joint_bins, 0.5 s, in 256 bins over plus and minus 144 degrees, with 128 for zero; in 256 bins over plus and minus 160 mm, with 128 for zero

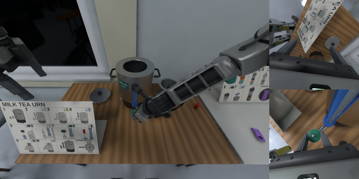R joints 106 21 -133 124 -140 33 75, 367 -1 165, 29 44 -85, 84 -54 0, 40. L joints 142 74 -121 117 -69 101 -29, 343 331 390, 0 0 -100, 94 35 0, 110. Torso joints 469. Base. Head 0 45. Camera 121 1 585, 71 1 -71, 1 -100 0

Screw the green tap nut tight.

116 118 142 126 134 168 167 64 128 128 128 128 128 128 128 255 130 128 128 128 128 128
